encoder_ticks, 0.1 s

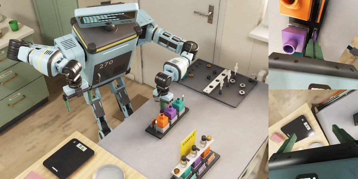R joints 9 125 25 116 123 -81 35, 403 -362 324, 0 0 -100, 0 100 0, 110. L joints 99 31 -87 105 -104 88 1, 463 106 79, 1 -1 -100, -96 -30 0, 4. Torso joints 427. Base. Camera 1574 -738 1362, -67 40 -63, 55 83 -6
2148,3468,2329,3365,3442,1131,2451,110,3172,2397,1062,3239,861,3048,2059,4,427,0,0,2048

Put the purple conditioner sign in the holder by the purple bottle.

2148,3468,2329,3364,3442,1131,2450,110,3170,2391,1057,3231,860,3051,2058,0,427,0,0,2048
